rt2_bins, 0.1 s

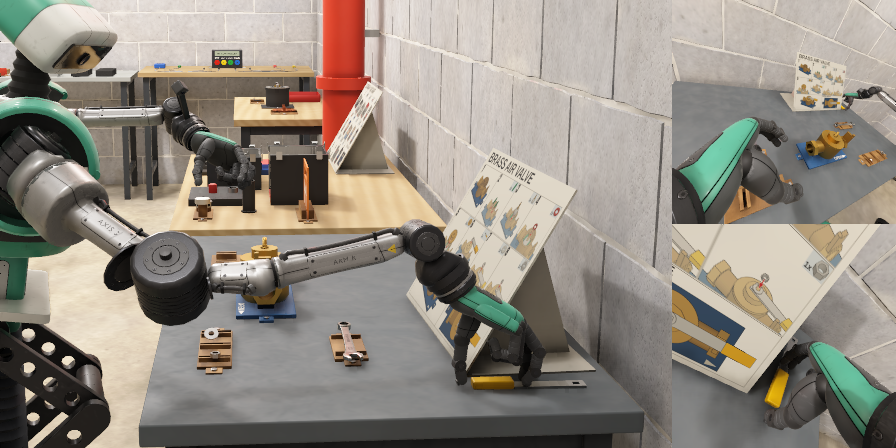R 654 -479 18, 1 1 -100, 98 -20 1, 72, tips 15 3 124, 24 90 125, 6 91 125, -10 40 66, -21 39 60. L 403 282 174, -20 -78 -59, -97 25 1, 67, tips 15 -6 124, 23 -87 125, 6 -88 125, -10 -41 66, -21 -39 59. Base. Camera 66 -1832 534, 25 95 -20, 97 -26 0

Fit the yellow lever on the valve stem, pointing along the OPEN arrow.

0 128 128 128 128 128 128 75 128 131 128 128 126 128 128 126 128 128 128 128 128 128 128 128 128 128 128 128 128 78 128 128 128 128 128 128 128 128 128 128 128 128 128 128 128 128 128 128
